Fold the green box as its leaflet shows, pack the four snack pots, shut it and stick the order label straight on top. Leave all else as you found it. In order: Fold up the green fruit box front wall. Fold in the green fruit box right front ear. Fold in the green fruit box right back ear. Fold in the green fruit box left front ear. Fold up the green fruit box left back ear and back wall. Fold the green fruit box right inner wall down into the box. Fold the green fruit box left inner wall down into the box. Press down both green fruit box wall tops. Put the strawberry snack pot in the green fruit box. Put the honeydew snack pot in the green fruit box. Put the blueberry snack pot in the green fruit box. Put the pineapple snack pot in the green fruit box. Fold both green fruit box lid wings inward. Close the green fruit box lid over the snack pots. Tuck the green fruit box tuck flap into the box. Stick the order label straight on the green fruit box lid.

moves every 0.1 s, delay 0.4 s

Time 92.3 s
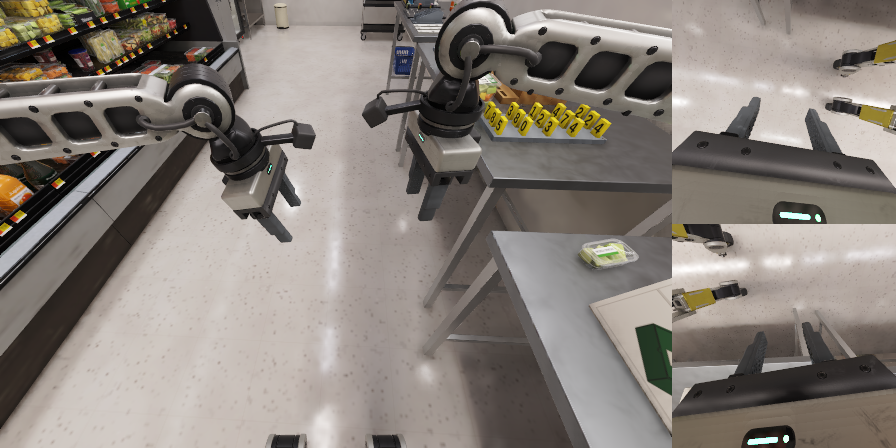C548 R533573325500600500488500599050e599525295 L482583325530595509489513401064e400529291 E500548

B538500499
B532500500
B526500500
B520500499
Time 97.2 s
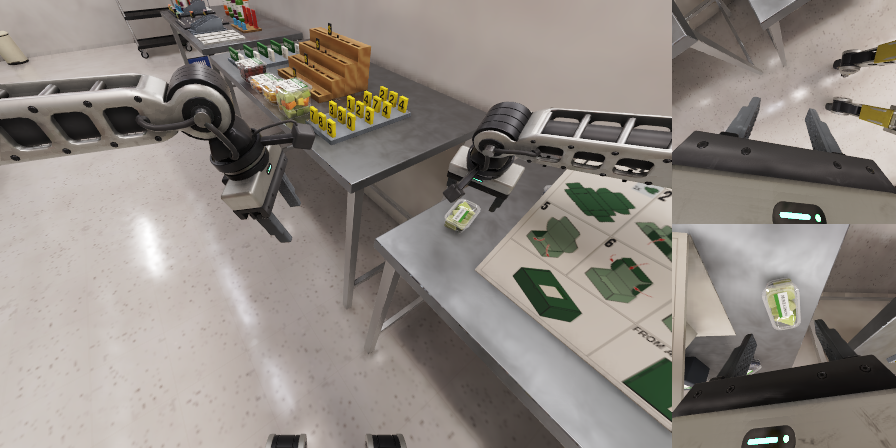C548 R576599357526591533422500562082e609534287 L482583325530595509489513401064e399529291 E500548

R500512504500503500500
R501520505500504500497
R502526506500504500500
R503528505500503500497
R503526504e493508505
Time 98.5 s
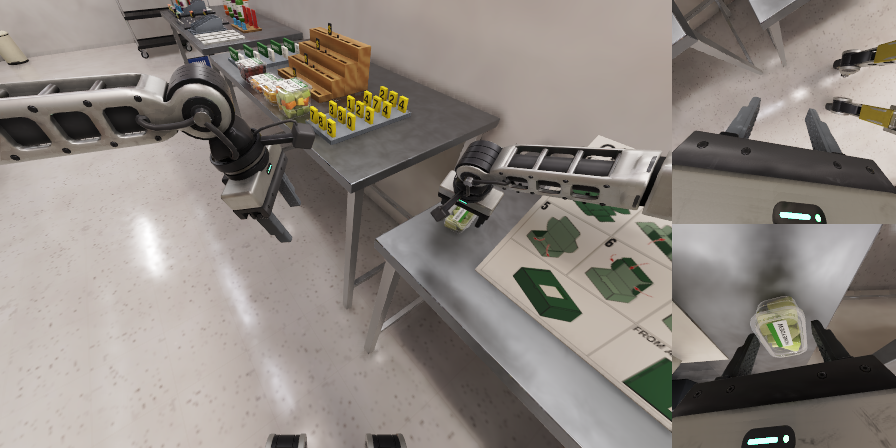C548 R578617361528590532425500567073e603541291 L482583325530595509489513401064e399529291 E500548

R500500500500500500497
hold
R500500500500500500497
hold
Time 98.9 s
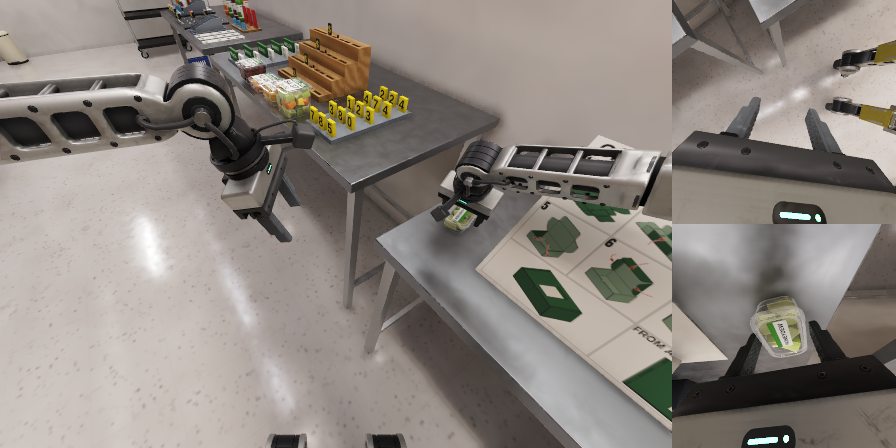C548 R578617361528590532425500567067e603541291 L482583325530595509489513401064e399529291 E500548

R500500500500500500497
hold
R500500500500500500497
hold
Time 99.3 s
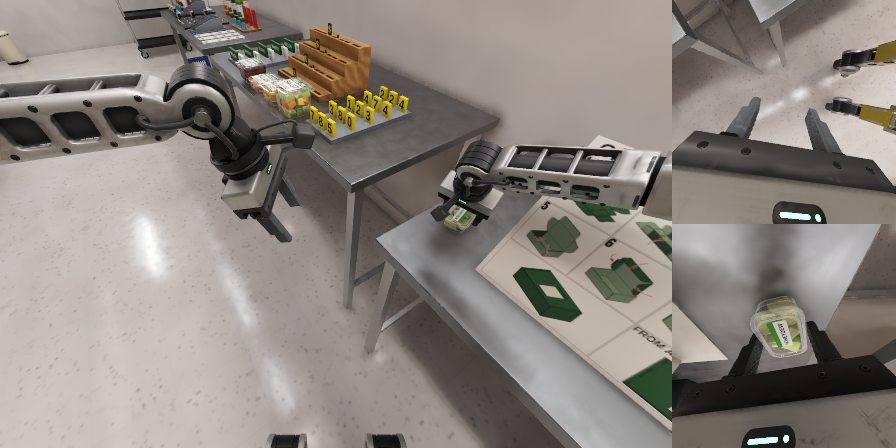C548 R578617361528590532425500567061e603541291 L482583325530595509489513401064e399529291 E500548

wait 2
R500494500 L494501503500497500500
R500487499 L486502507500494499500
R498477497 L474503513500489498500
R496469492 L464504518500484497500
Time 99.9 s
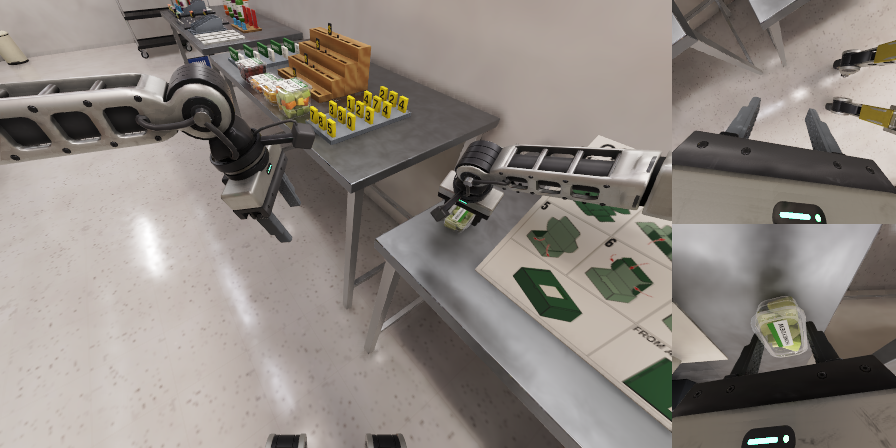C548 R578617361528590532425500567058e603541291 L482583325530595509489513401064e399529291 E500548

R491465483 L459505521499481497500
R487464474 L457505522499481497500
R484464467 L456505522500481497500
R483465464 L456505522500480497500
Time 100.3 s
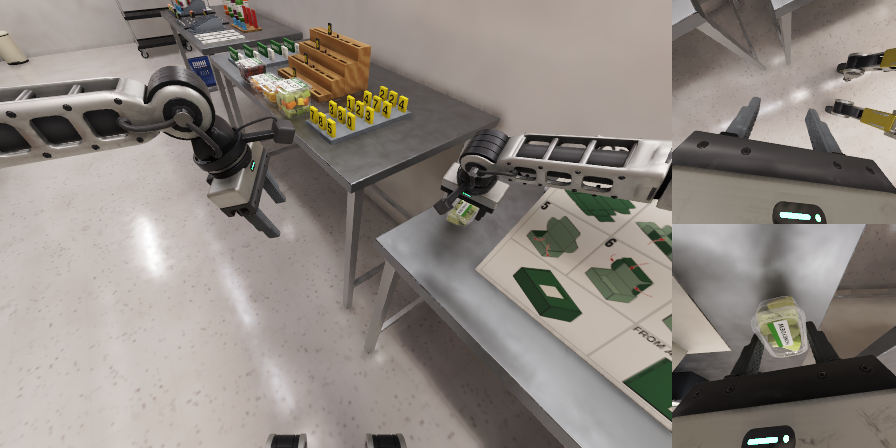C548 R577610360528590532425500567058e605538290 L474584329531594513502513401064e395530287 E500548

R482465463 L456505522499480498500
R482465463 L456505523499480498500e491498488
R483466464 L456505523500480497500
R484469466 L456505522500480497500
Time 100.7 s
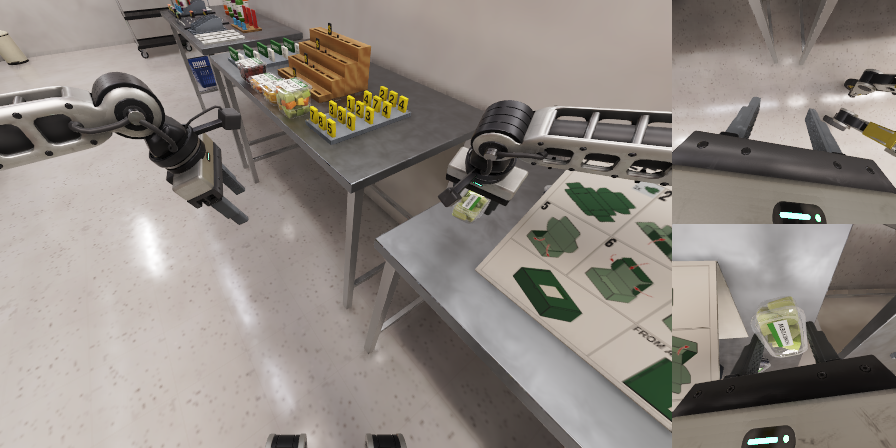C548 R571594348528590532425500566058e610532286 L455587339531593521531511406064e387532278 E500548

R487477475 L456506521499480497500
R492486484 L456505522500480497500
R496493492 L456505523500480498500
Re500495500 L456505523499481498500
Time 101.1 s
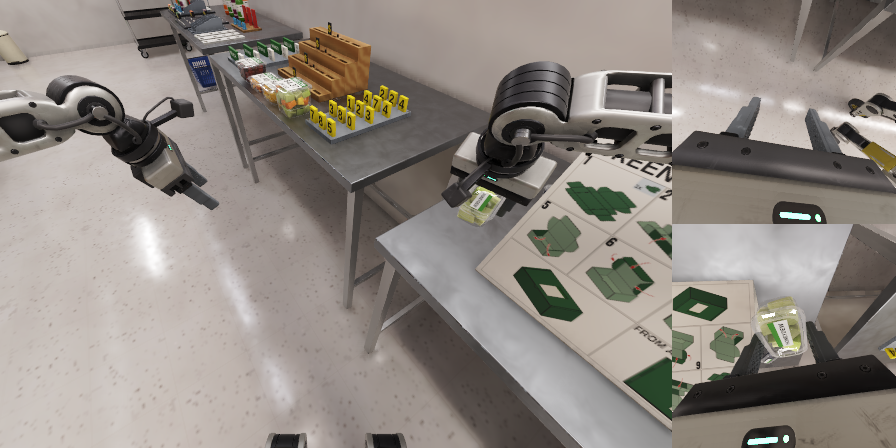C548 R564578332528590532425500566058e613526282 L435588349527592529559508420064e383532272 E500548

L458505522500481497500
L462505520500482497500
L471504514500487499500
L482502510500492500500
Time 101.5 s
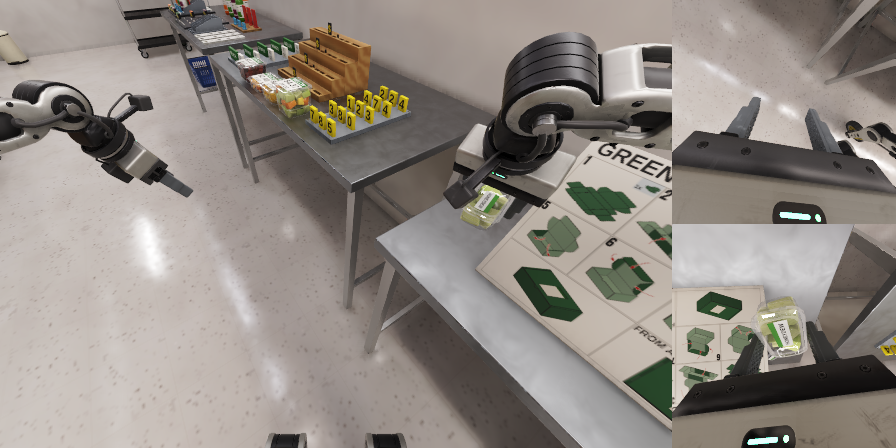C548 R561573326529590532425500567058e613523282 L416591359521591535581504441064e382534271 E500548

L491500505500496500500
hold
L500500500
hold
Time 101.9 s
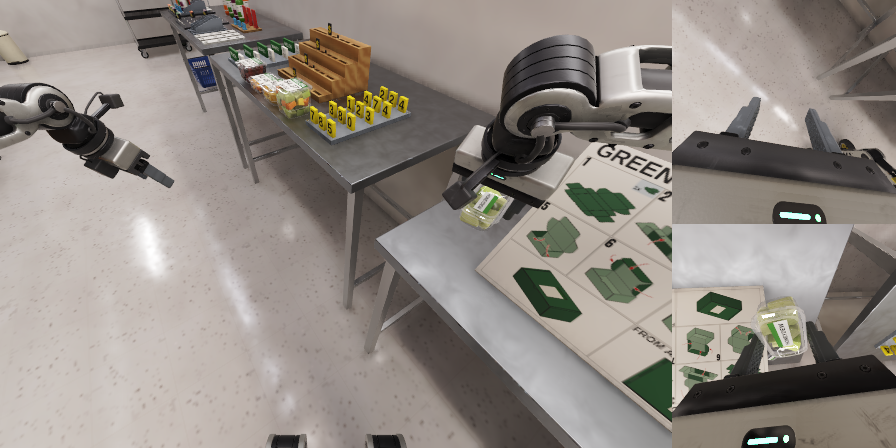C548 R561573326528590532425500567058e613522282 L401593366516591539592500461064e384535273 E500548

hold
B499500495
B497500485
B495500474
R501500499 L502499500 B493500465
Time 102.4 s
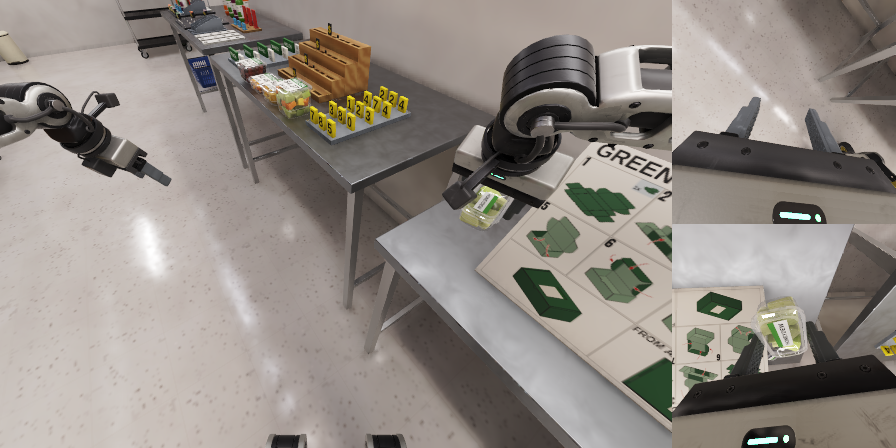C548 R561573326528590532425500567058e613522282 L399593367515591539593500463064e384535274 E500548

B491500456
B489501447
B488501439
R501499499 L501500500 B487501433
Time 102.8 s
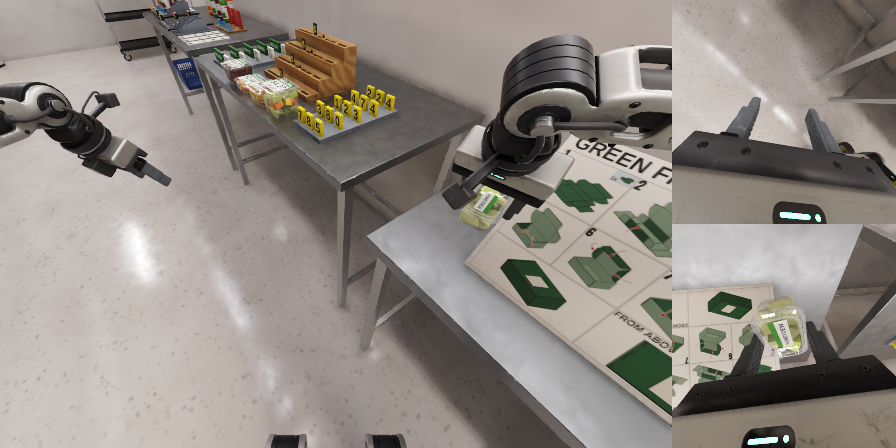C548 R561573326528590532425500567058e612522284 L399593367515591539593500463064e383535273 E500548

L501500501 B486501428
B485501425
B485501423
R500500500 B485501422
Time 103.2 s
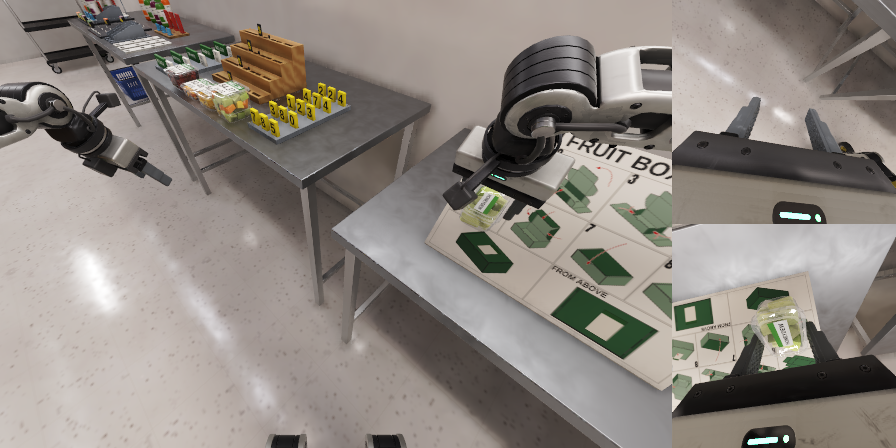C548 R561573326528590532425500567058e613522282 L400593367515591539593500463064e384535274 E500548

B485501422
B485501424
B486501428
B487501433
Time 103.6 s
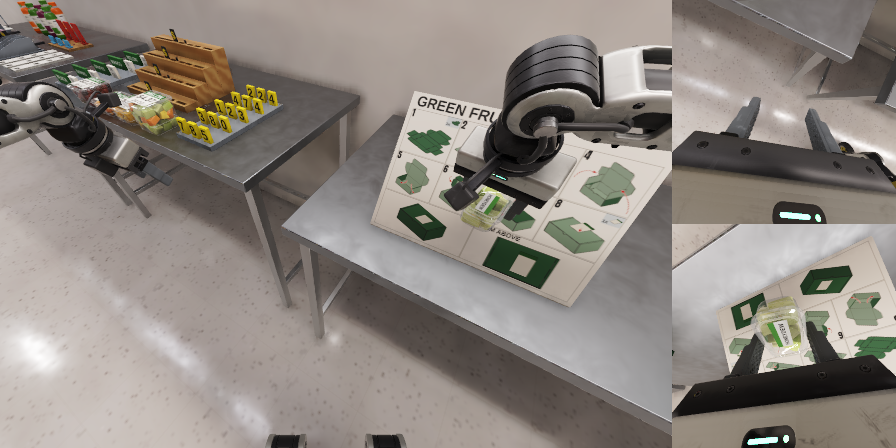C548 R561573326528590532425500567058e611522286 L400593367515591539593500463064e383535272 E500548

B488501440
B489500447
L499500499 B491500455
B493500464
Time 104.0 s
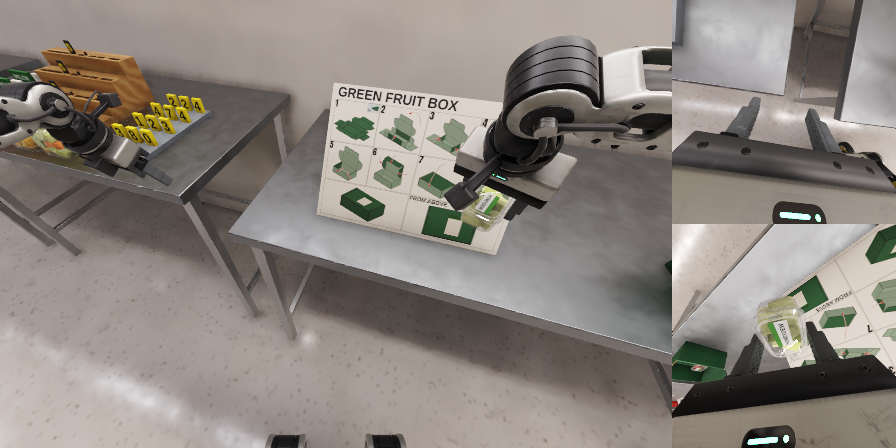C548 R561573326528590532425500567058e613522282 L400593367515591539593500463064e384535274 E500548

R499500501 B495500474
L499500500 B497500484
R498499501 L498500499 B500500493
B507500495
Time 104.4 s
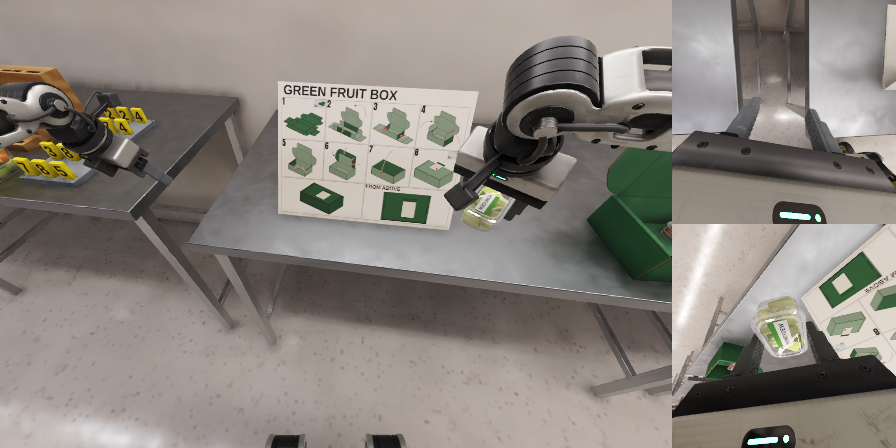C548 R561573326528590532425500567058e612522284 L400593367515591539593500463064e383535273 E500548

B519500488
R501501501 B532500479
L502502503 B543499471
B551498465
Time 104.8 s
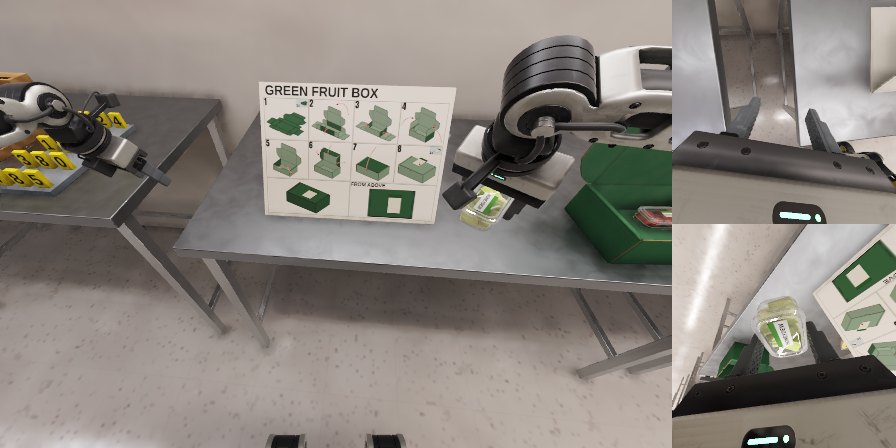C548 R561573326528590532425500567058e613522282 L399593367515591539593501463064e384535274 E500548

L501500501 B557498460
B562498457
B563497456
R501500500 B562497457
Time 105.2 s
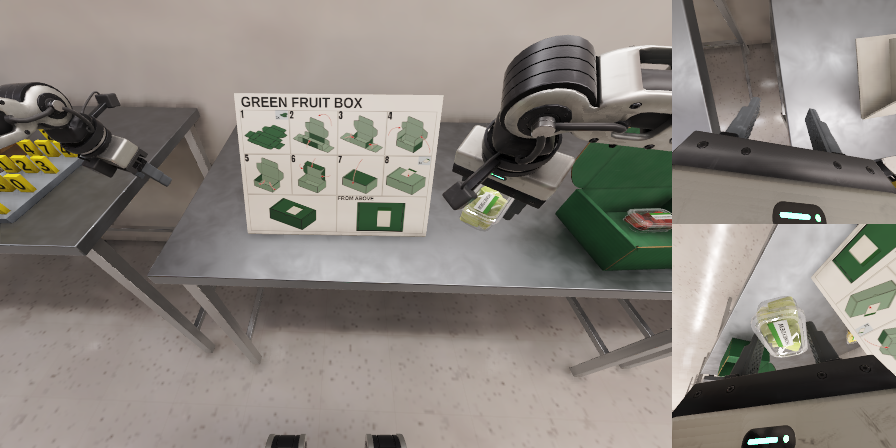C548 R561573326529590532425500567058e612522281 L400593367516591539593500463064e383535270 E500548

B558498460
B552499464
B544499470
B534499477
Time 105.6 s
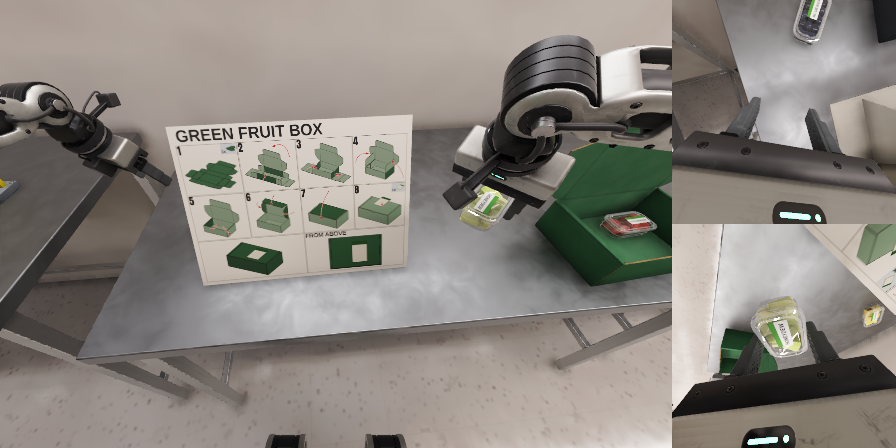C548 R561573326528590532425500567058e613522282 L400593367515591539593500463064e384535274 E500548

R499499499 B522499485
L499499498 B510500493
hold
hold
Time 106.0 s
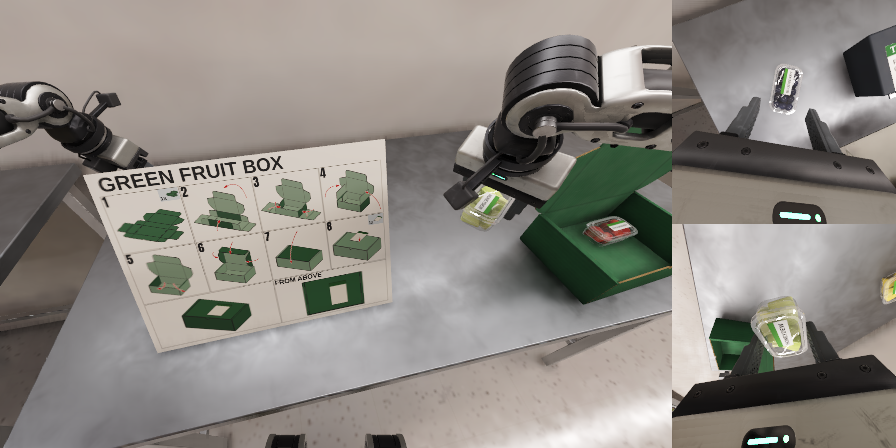C548 R561573326528591532425500567058e613522281 L400593367515591539593500463064e384535274 E500548

R500500500
hold
hold
hold
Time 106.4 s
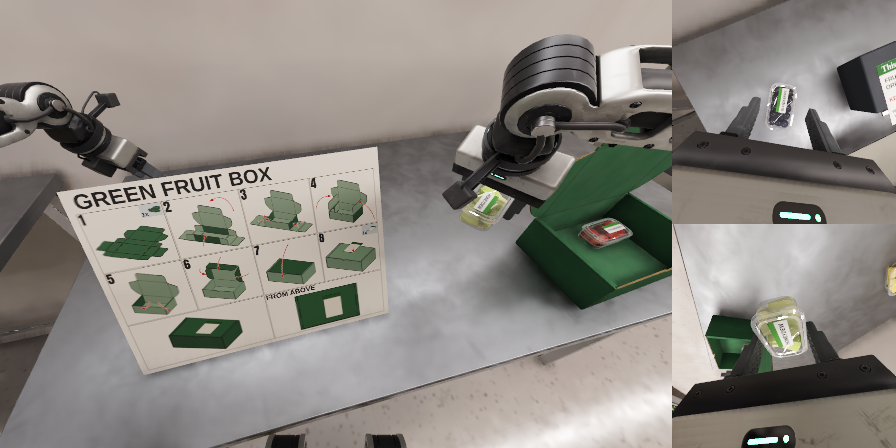C548 R561573326528590532425500567058e613522282 L399593367515591539593500463064e384535274 E500548

L500505499
L499512499500499500507
L498521499500498500500
L499528499500498500500
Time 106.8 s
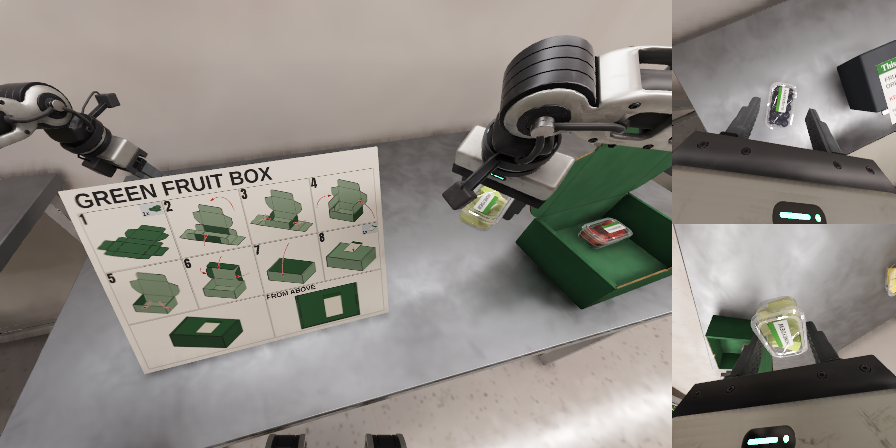C548 R561573326528590532425500567058e613522282 L399593367515591539593500463064e384535274 E500548

L500531500500498500500
L500530501
L500527502500499500500
L501524503
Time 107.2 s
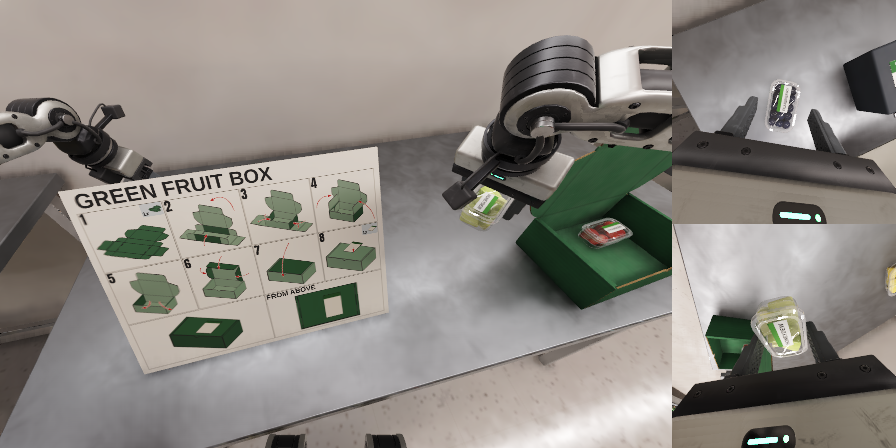C548 R561573326528590532425500567058e613522282 L399600366515591539593500465071e384537274 E500548

L501518503
L501511502
hold
L500501500
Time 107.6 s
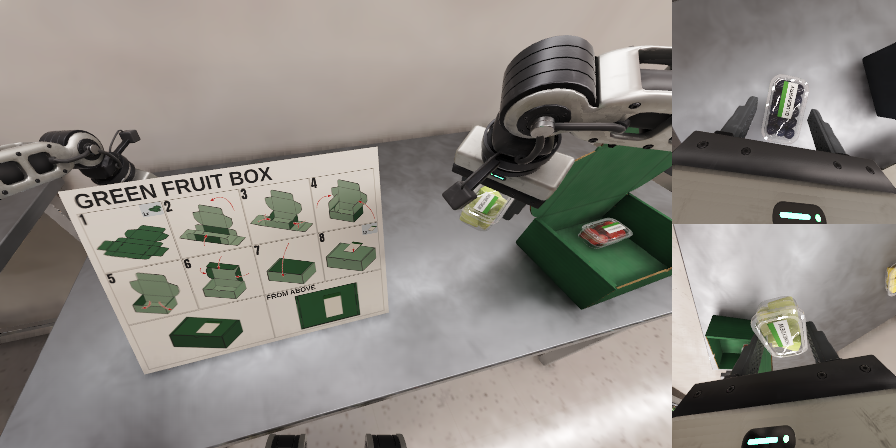C548 R561573326528590532425500567058e613522282 L399611367514591539594500466071e386542276 E500548

L500500500500500500497
hold
L500499500500500500497
hold
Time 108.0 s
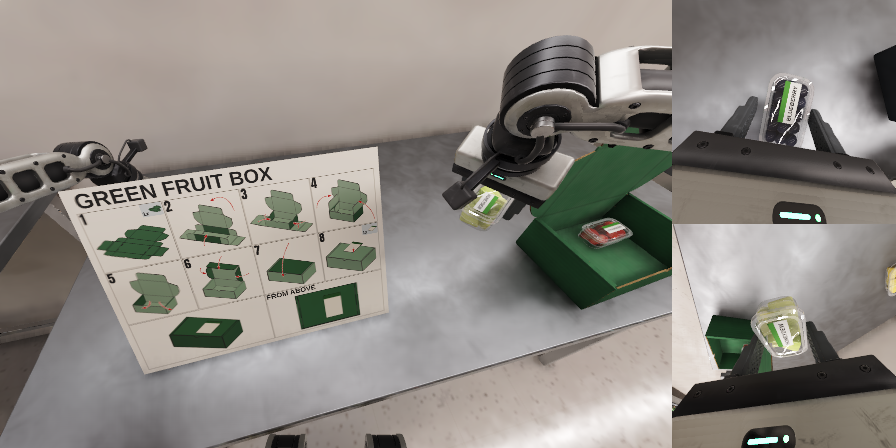C548 R561573326528590532425500567058e613522282 L399617368514591540594500466071e388545277 E500548

L500500500500500500497
hold
L500500500500500500497
hold
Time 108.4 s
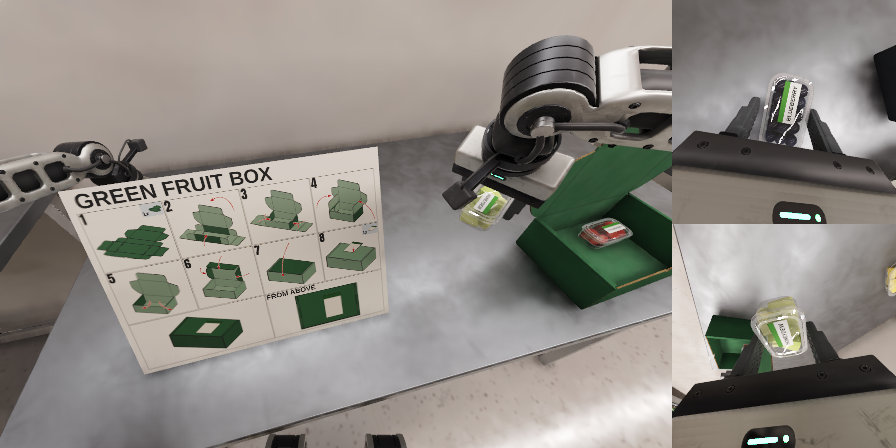C548 R561573326528590532425500567058e613522282 L399617368514591539594500466065e388545277 E500548

L500500500500500500497
hold
hold
hold
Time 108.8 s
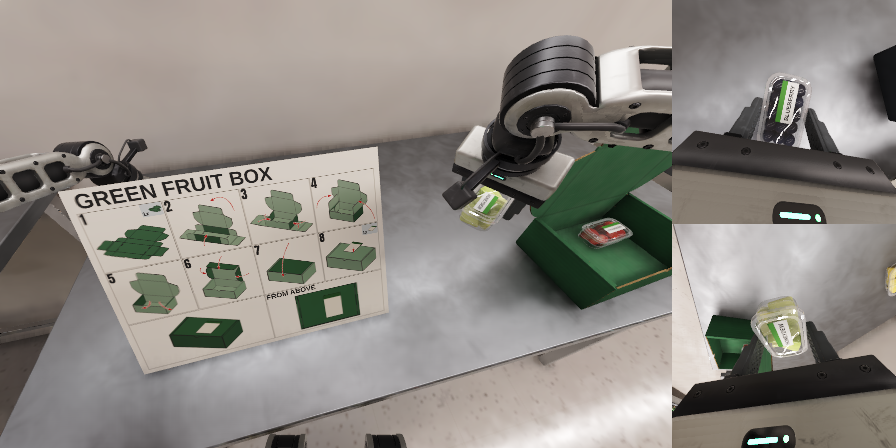C548 R561573326528590532425500567058e613522282 L399617368514591539594500466058e388545277 E500548

R507502499500501500500 L500496500
R517504497501503500500 L500490500
R530507493502507501500 L501481499
R540509490502510502500 L502475497500501500500
R546510488502514502500 L506474490500505500500
R548511487503517502500 L511475482500509499500
R548511493504517502500 L516477474499513499500
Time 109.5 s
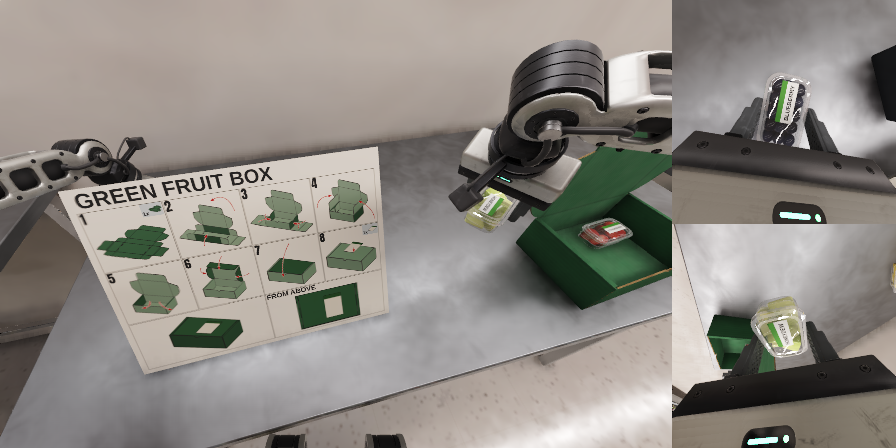C548 R565574325529590532427500568058e615523279 L400615368514591539594500466058e388544277 E500548

R548511502503516502500 L520479469498515499500
R548512511502513501500 L521481468498515499500
R547513517502510501500 L519483470498515499500
R546513519502508501500 L514487477499511499500
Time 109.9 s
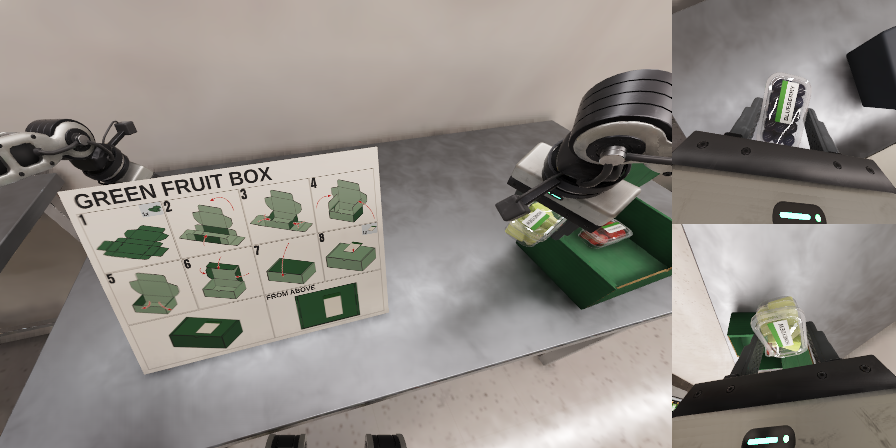C548 R584579321532590529442495582058e625527263 L402604363517591538591500460058e383539272 E500548

R545513521501506500500 L509491486499507499500
R542512522501504500500 L504496493499504499500
R538511521501504500500 L502499498
R529508515501503500500e498498506 Le500500501
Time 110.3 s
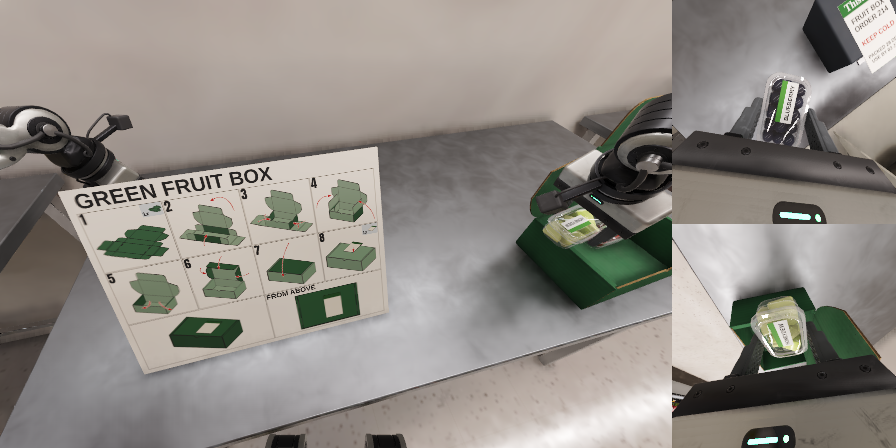C548 R605584325535590525460490591058e629530253 L411596350526591531580498440058e378536263 E500548

R518505510
R508501506501500500500
hold
hold
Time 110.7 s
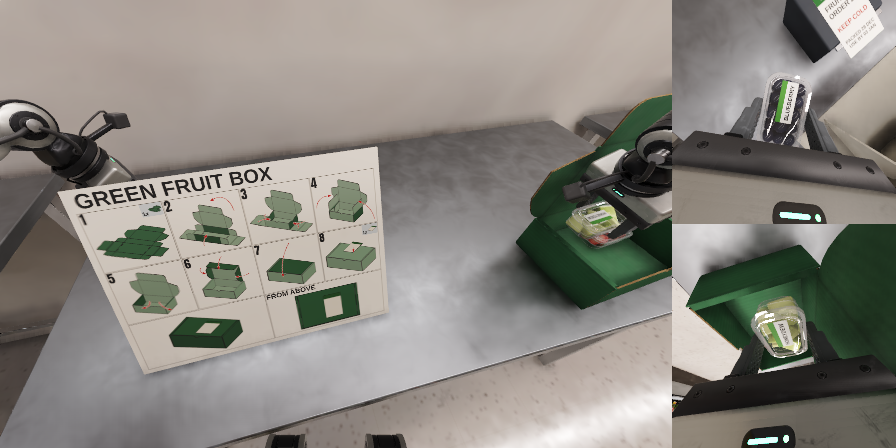C548 R624590334537590523468489594058e629531254 L413593346529591529576497435058e377535261 E500548

hold
hold
R500506500
R499513501
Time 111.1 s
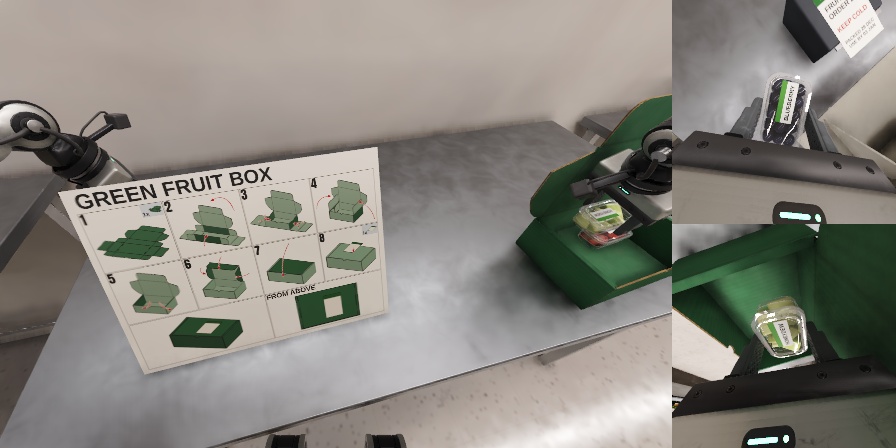C548 R629592336537590523469488594058e628531255 L413594346529591529576497435058e377535261 E500548

R499523502
R499531503
R500533502
R499530502
R499525501
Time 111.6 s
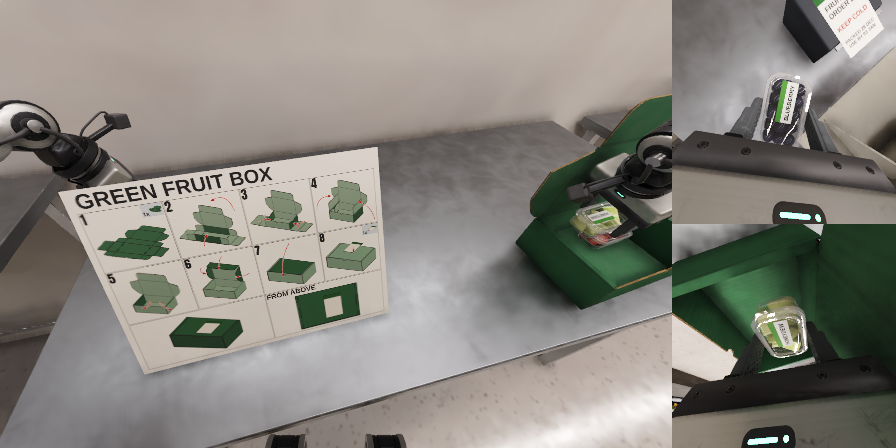C548 R628595337537590524469488594058e628531256 L413594346529591529576497435058e377535261 E500548

R499520501
R500514500
R500509500
R500504500
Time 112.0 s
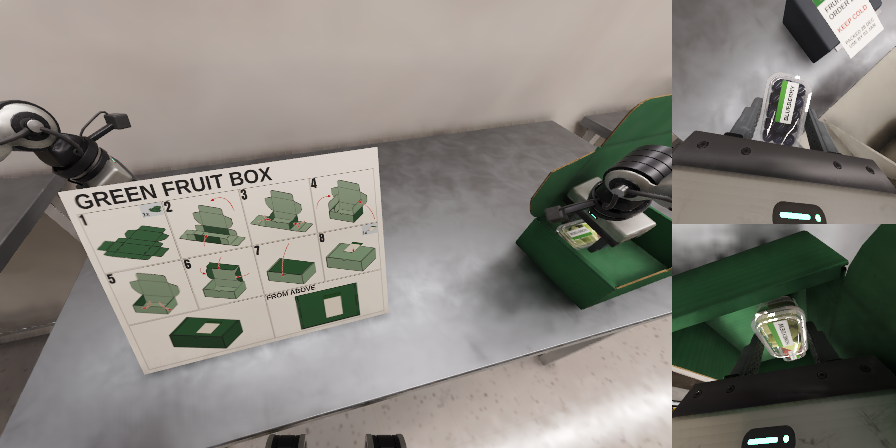C548 R628608338537590524469488594058e627535259 L413594346529591529576497435058e377535261 E500548

hold
hold
hold
hold
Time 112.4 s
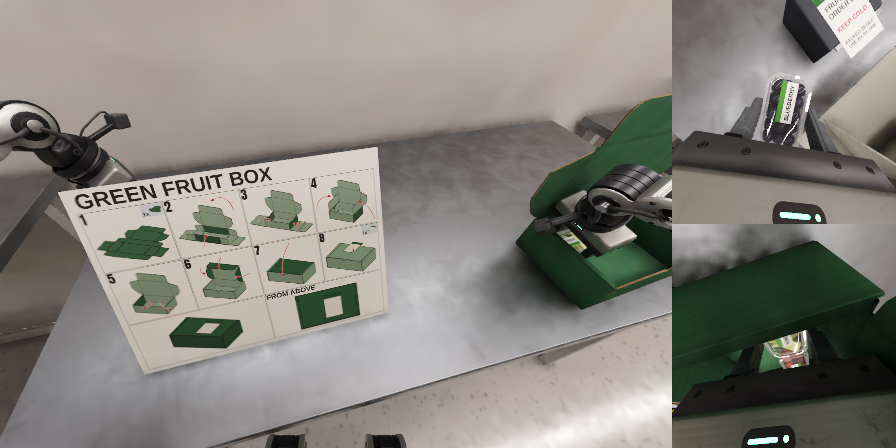C548 R628615338537590524469488594058e626537261 L413594346529591529576497435058e377535261 E500548

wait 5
R500500500500500500506
hold
hold
hold
R500499499
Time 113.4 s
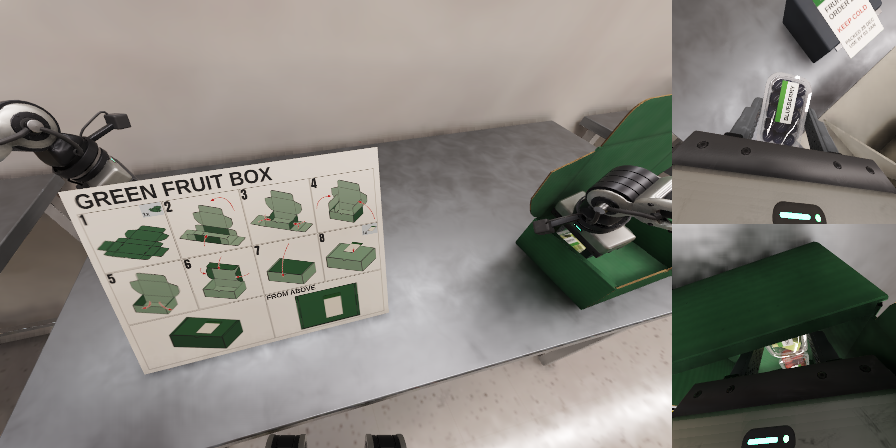C548 R628615338537590524469488594058e626537261 L413594346529591529576497435058e377535261 E500548

R500496499
R500489499
R500479499
R501469498
R500461497
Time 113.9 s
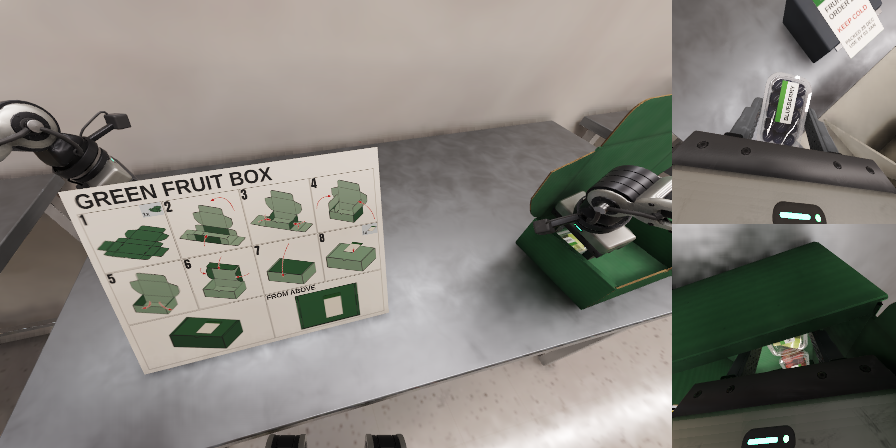C548 R628615338537590524469488594064e626537261 L413594346529591529576497435058e377535261 E500548

R495461494
R487466490500499500500
R476476485499498500500
R465487480499496499500
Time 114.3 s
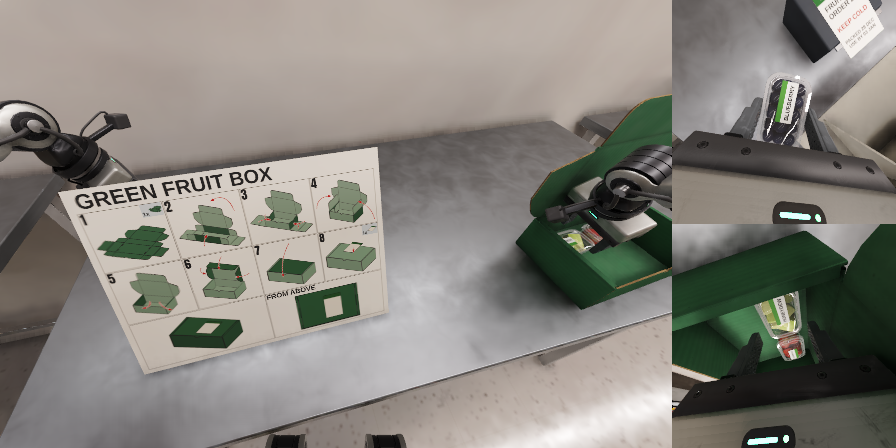C548 R628606337537590524469488594064e627534258 L413594346529591529576497435058e377535261 E500548

R458493479499495499500
R454496479498495500500e499496504 Le500500501
R451496483498494500500
R450495487498493499500
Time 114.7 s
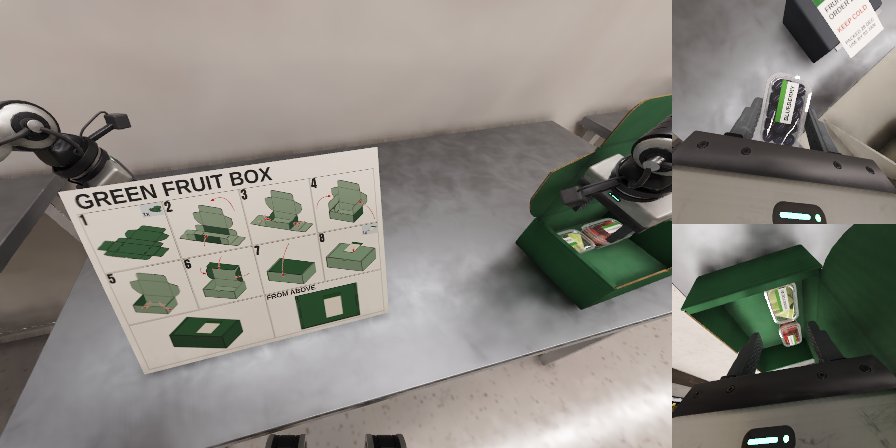C548 R620591332536590524467488594064e629532253 L413594346529591529576497435058e377535261 E500548

R450495494498492499500
R451495504498491499500
R457496516498489499500e481495539
R466498530498489499500e479493538
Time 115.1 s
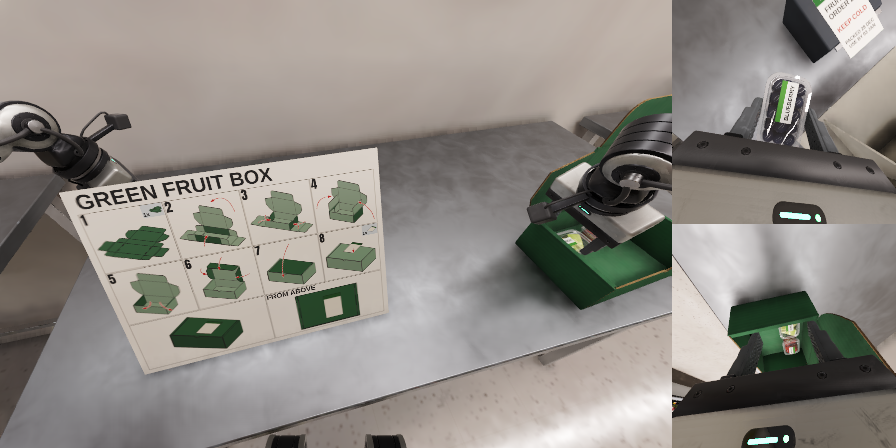C548 R600589323535590526458490590064e629531254 L413594346529591529576497435058e377535261 E500548

R478500540498489499500
R489501547498490499500
R500503550498491500500
R508506551499492500500
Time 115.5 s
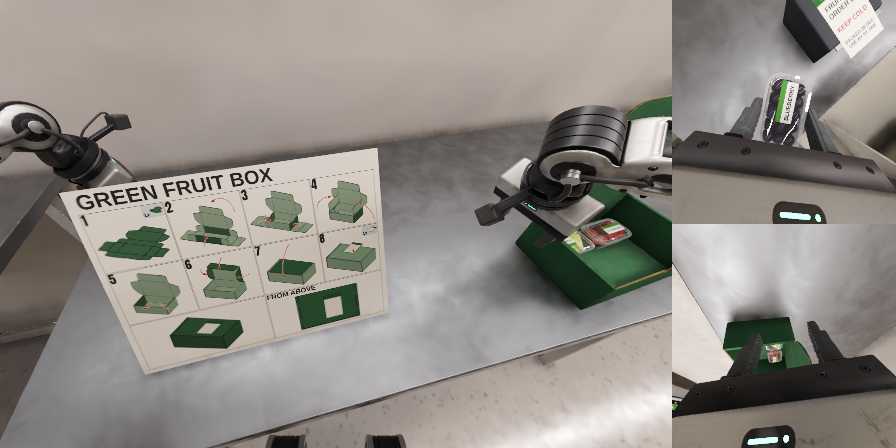C548 R580587327533590529445494583064e622530269 L413594346529591529576497435058e377536261 E500548

R513507550499493499500
R517508549499493499500
R519509547500494499500
R521509544500495500500
